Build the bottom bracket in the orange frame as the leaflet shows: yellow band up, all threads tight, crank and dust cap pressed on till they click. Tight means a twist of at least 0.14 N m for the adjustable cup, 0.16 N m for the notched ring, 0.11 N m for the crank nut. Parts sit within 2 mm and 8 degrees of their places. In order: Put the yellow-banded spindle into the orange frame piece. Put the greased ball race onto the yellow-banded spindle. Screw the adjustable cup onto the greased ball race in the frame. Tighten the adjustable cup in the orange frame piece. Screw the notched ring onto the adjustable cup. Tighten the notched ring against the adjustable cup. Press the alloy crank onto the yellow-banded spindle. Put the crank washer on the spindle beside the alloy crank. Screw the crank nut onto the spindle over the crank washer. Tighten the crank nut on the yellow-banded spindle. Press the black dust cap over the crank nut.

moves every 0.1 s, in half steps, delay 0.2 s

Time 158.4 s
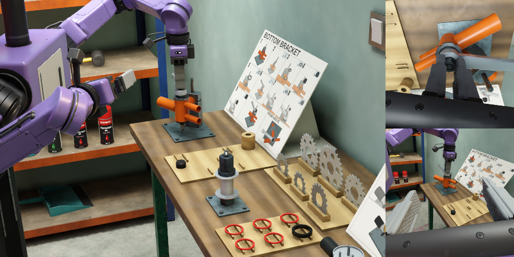C522 R446601584526507596593471477094e359637535 L480648708500600500496500600016e432591777

L500500500
L500500500500474500500
L500500500500428500500
L500500500502386499500e505512504
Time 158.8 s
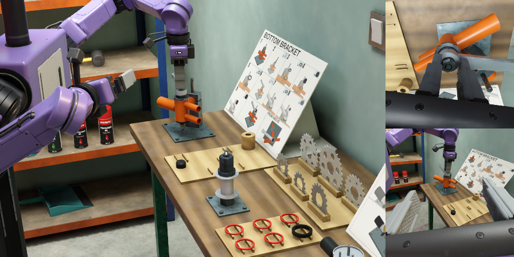C522 R446601584526507596593471477094e359637535 L479648708499600500496500600026e432591777

L500500500502362499500
L500500500500354500500
L500500500499352498500
L500500500499352498500
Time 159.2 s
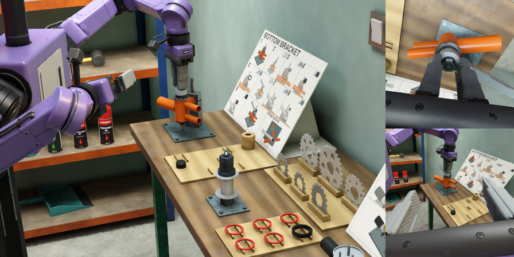C522 R446601584526507596593471477094e358637535 L479648708500600501446499584026e432592777

L500500500502352499500
L500500500500352500500
L500500500500352500500
L500500500500352500500
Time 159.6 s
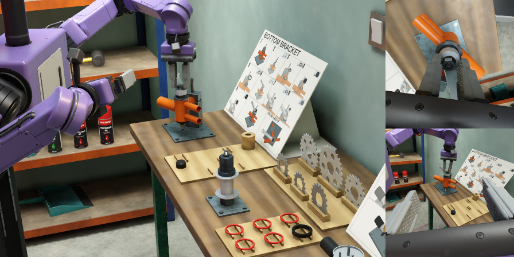C522 R446601584526507596593471477094e358637535 L479648708500600500401500512026e433593777

L500500500500352500500
L500500500502352499500
L500500500502352499500e505518504
L500500500502352499500
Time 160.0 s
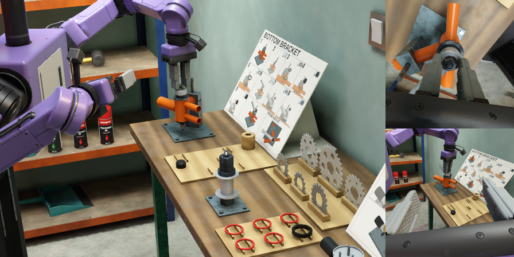C522 R446601584526507596593471477094e358637535 L480648708500600500427500432026e433595778

L500500500500352500500
L500500500499352498500
L498500501500352500500
L498500501500352500500
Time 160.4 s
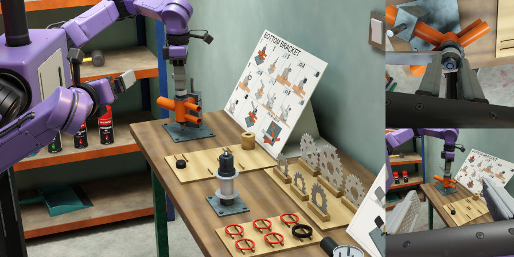C522 R446601584526507596593471477094e358637535 L480648708500600500505500400026e434597778

L500500500500352500500
L500500500502352499500
L500500500500352500500
L500500500500352500500
